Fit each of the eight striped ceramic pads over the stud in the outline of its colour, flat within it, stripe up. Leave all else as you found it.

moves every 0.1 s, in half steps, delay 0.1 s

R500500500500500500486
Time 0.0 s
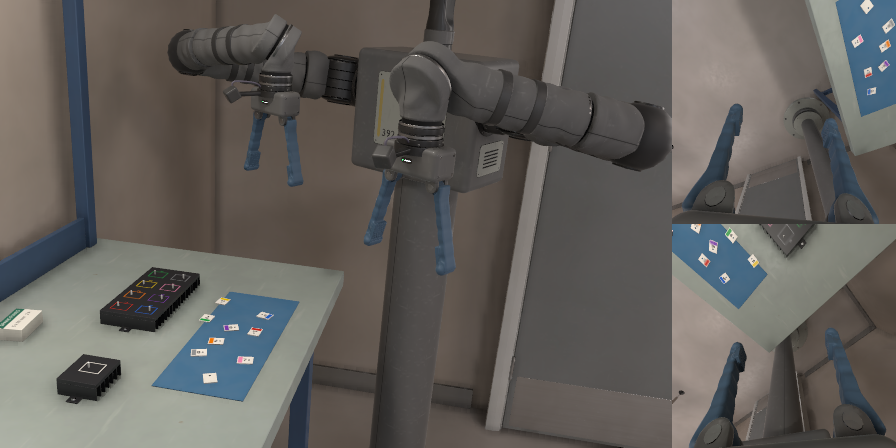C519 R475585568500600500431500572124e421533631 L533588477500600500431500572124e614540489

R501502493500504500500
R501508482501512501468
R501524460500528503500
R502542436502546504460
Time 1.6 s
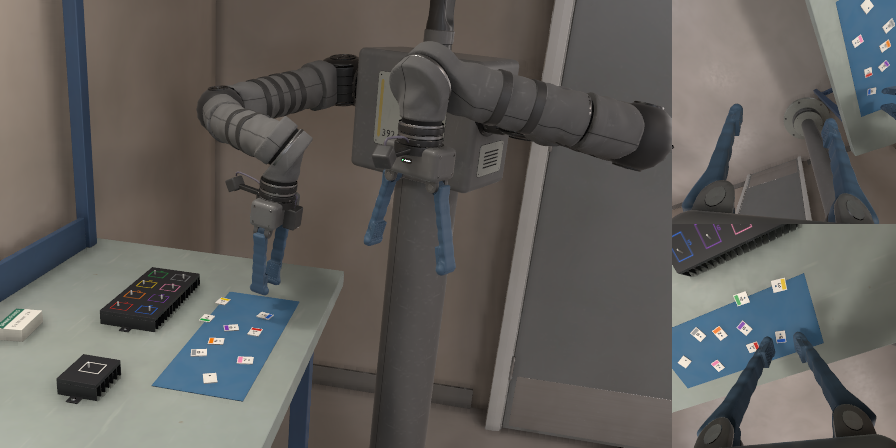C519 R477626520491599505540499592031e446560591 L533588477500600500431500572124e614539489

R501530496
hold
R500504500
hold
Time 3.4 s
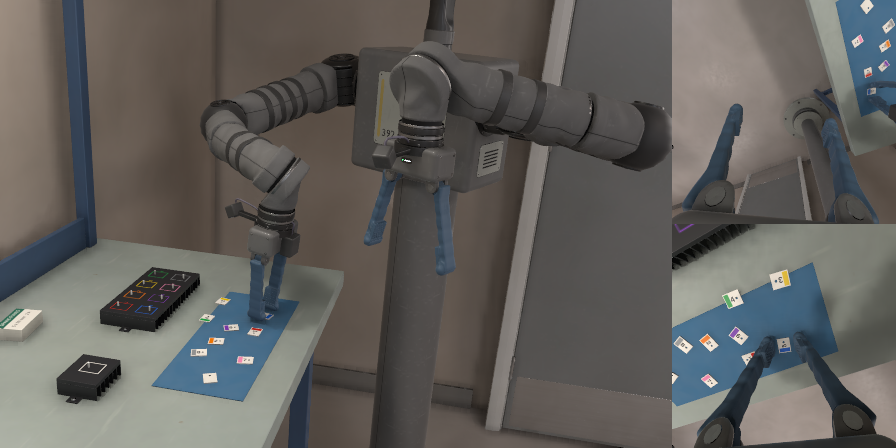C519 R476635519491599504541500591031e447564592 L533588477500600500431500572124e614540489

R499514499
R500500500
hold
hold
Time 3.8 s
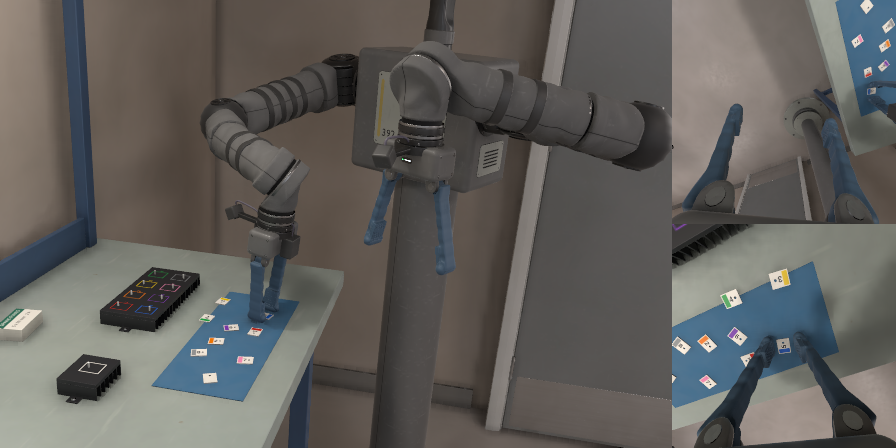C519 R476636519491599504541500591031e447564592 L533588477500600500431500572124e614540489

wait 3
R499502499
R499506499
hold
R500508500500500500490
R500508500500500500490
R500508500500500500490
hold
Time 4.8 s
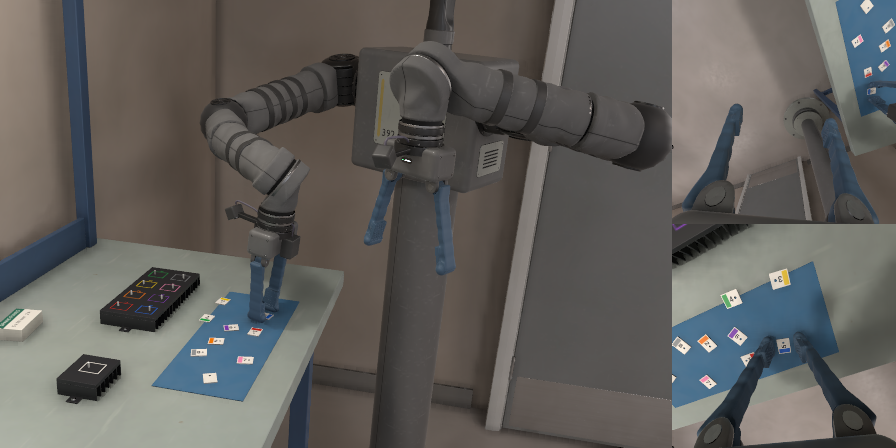C519 R476636519491600504541500591031e447564592 L533588477500600500431500572124e614540489

R499508499500500500487
hold
R500506500500500500495
hold
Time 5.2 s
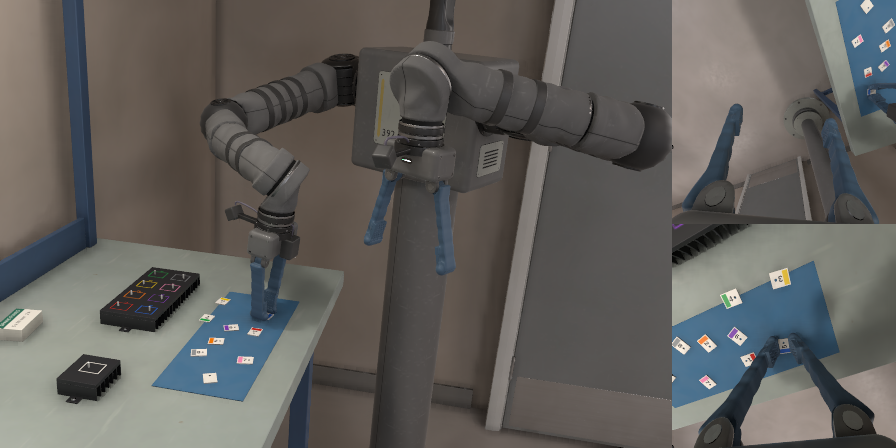C519 R476636519491600504540500591015e447564592 L533588477500600500431500572124e614540489

hold
R499494501
R497482500500502500500
R490458499500516500500
R481440494497534500500
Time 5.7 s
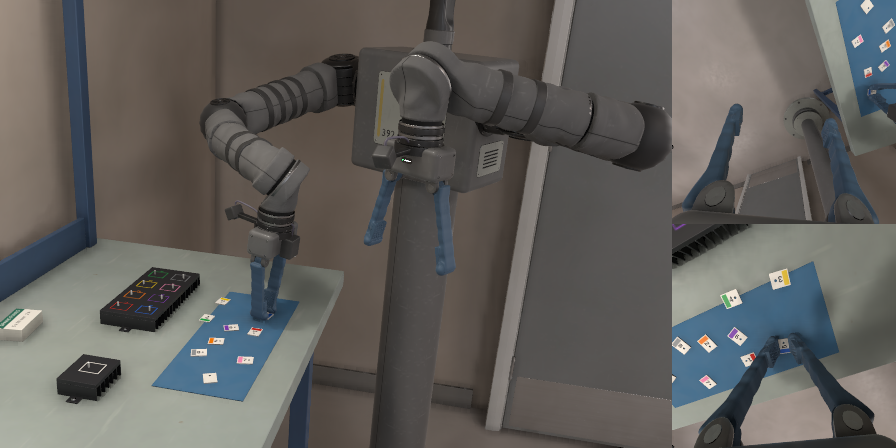C519 R476635519491600504541500591014e446563592 L533588477500600500431500572124e614540489

R466438490494562497500
R451450488491584497500e488496510
R440470485491604497500e488504513
R436488484493614496500e489508512
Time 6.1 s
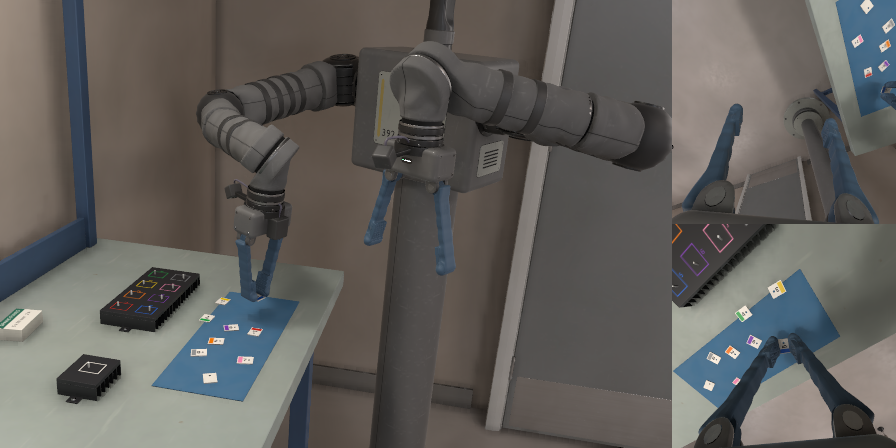C519 R470625518494600503572502570014e444561594 L533588477500600500431500572124e614540489

R433496481493618496500
R433500481493618496500e493504507
R433500481494618497500e495506506
R431502483496620496500e497504503
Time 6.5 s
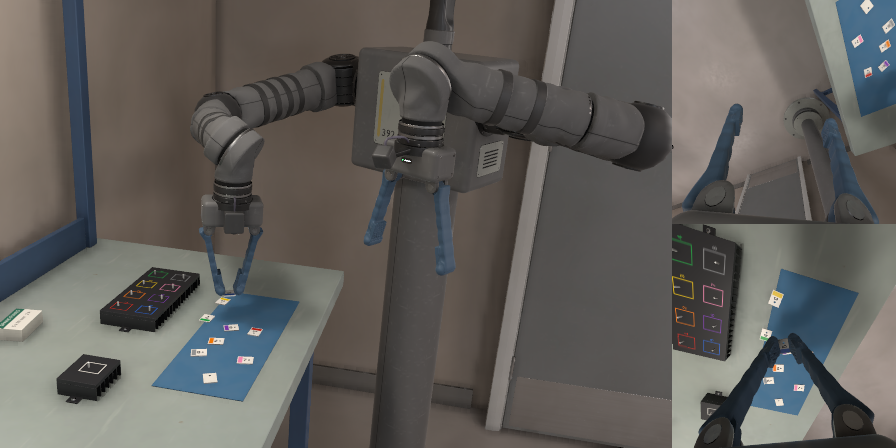C519 R459624514499600502600501507014e443561595 L533588477500600500431500572124e614540489

R433500481497620494500
R431500483500620494500
R433500481500618494500
R434500483503618494500e511490485
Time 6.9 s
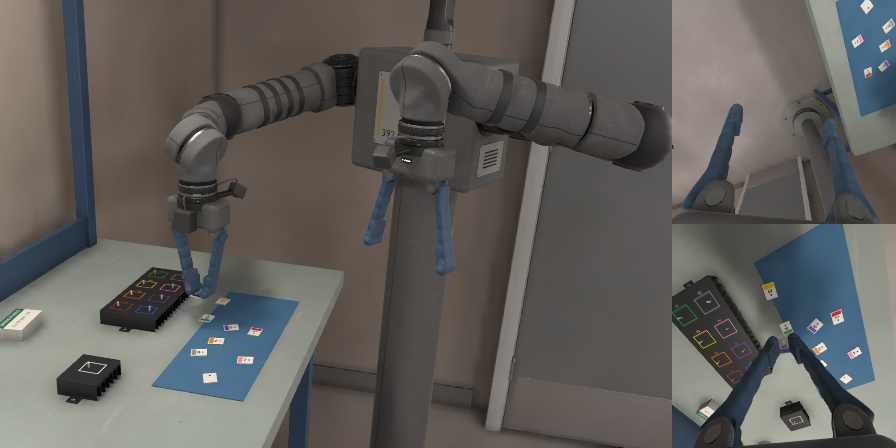C519 R447624511504600501580498439014e444562594 L533588477500600500431500572124e614540489

R433500481503618494500e514484483
R433500481505618494500
R440502482505608494500
R447506486505594494500
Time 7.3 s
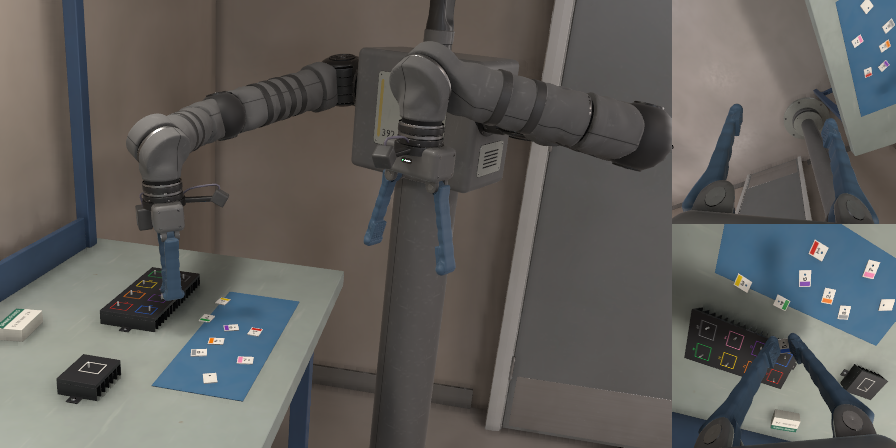C519 R436624508508600499521498402014e448560589 L533588477500600500431500572124e614539489

R463510490503566497500
R476514494501542499500
R490514496
R497512497
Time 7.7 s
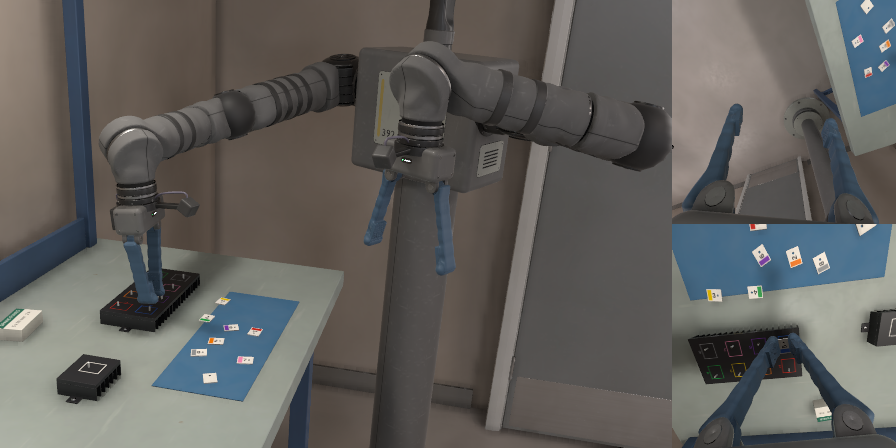C519 R429626506510599498483500402014e452559586 L533588477500600500431500572124e614539489

hold
hold
hold
R499500501
R497502500
